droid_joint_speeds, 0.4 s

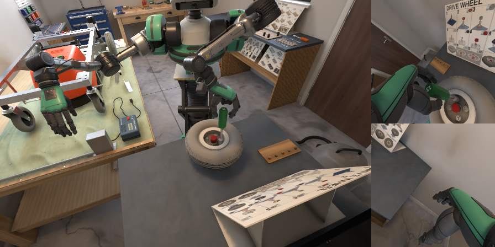R joints 64 51 -21 66 71 -87 -29, 583 -436 281, 0 0 -100, 89 46 0, 95, tips 15 -8 124, 21 102 126, 4 102 125, -12 103 122, -27 100 104. L joints 124 11 -125 78 107 -103 146, 511 120 257, 1 -1 -100, 6 -100 1, 39, tips 15 -20 124, 23 -74 125, 6 -74 126, -10 -40 66, -21 -39 59. Torso joints 320. Base. Camera 1016 50 690, -72 -11 -69, -8 99 -7

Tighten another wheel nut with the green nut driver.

[0.00, 0.00, 0.00, 0.01, 0.00, 0.00, 0.01, 0.01, 0.000, 0.000, 0.000, 0.000, 0.000, 0.000, 0.000, 0.000, 0.000, 0.000, 0.000, 0.000, 0.000, 0.000, 0.000, 0.00, 0.01, 0.00, 0.01, 0.00, 0.00, 0.01, 0.69, 0.002, -0.011, 0.000, 0.000, 0.011, 0.000, 0.000, 0.014, 0.000, 0.000, 0.000, 0.000, 0.000, 0.000, 0.000, 0.000, 0.000, 0.000, 0.000]
